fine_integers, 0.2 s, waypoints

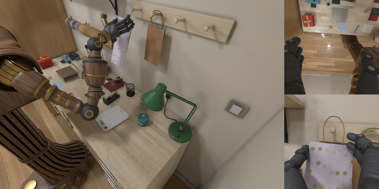R 635 -315 657, 94 15 30, 11 -99 13, 84, tips 0 -60 145, 23 41 147, 0 42 147, -23 56 147. L 342 515 764, 0 0 -100, 0 -100 0, 126, tips 0 76 145, 23 -74 147, 0 -74 147, -23 -74 147. Camera 88 -991 879, 54 51 -67, 70 -71 2
63549,-31527,65707,-18378,-2702,-25181,8408,0,-5974,14490,2303,4112,14716,0,4204,14701,-2303,5601,14668,34203,51483,76419,-31392,-5,-57,12610,0,7575,14485,2303,-7410,14652,0,-7410,14652,-2303,-7410,14652

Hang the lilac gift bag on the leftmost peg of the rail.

66251,-30963,65611,-18210,-2780,-25179,6908,0,-5050,14596,2303,4074,14714,0,4106,14700,-2303,4108,14743,33883,51604,76408,-31396,-21,-48,12610,0,7576,14485,2303,-7410,14652,0,-7410,14652,-2303,-7410,14652
